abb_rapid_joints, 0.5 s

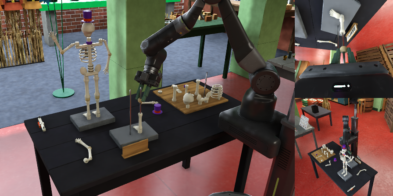R joints -43 43 85 48 50 -103, 386 421 213, -25 55 -80, -91 -41 0, 21. Torso joints 524. Base. Camera -631 1096 814, 74 -52 -44, -56 -83 3
MoveAbsJ [-43.1,43.2,84.7,48.3,50.0,-102.8], vmax, fine, tool0;
g_MoveTo 21.2;
Set_torso [523.7];
Set_base [0.0,0.0,0.0];

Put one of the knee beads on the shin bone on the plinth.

MoveAbsJ [-42.6,49.9,84.8,52.9,45.9,-110.1], vmax, fine, tool0;
g_MoveTo 0.2;
Set_base [0.0,0.2,0.0];
